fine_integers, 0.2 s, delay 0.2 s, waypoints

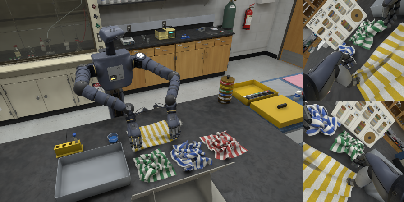R 679 -47 48, 6 -1 -100, 99 -9 6, 43, tips 15 18 124, 21 76 125, 4 77 125, -13 77 122, -28 79 109. L 702 170 47, 6 -2 -100, -94 35 -6, 44, tips 15 -18 124, 21 -76 125, 4 -77 125, -13 -77 122, -28 -78 109. Base. Camera 1546 -295 899, -79 32 -52, 41 91 -5
67943,-4695,4778,22849,20830,637,4344,1524,1768,12440,2103,7571,12534,400,7653,12541,-1293,7651,12158,-2777,7862,10881,70246,17009,4722,-17728,25445,-795,4370,1489,-1778,12418,2075,-7631,12509,406,-7665,12501,-1252,-7710,12155,-2775,-7849,10887,0,0,0

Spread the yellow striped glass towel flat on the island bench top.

62064,-4490,7592,22904,20562,905,4454,1535,1679,12439,2100,7615,12531,404,7717,12537,-1290,7699,12153,-2771,7913,10876,64406,18046,7608,-17647,25339,-1084,4477,1500,-1688,12417,2052,-7684,12485,410,-7714,12497,-1249,-7757,12150,-2770,-7900,10882,2,0,2
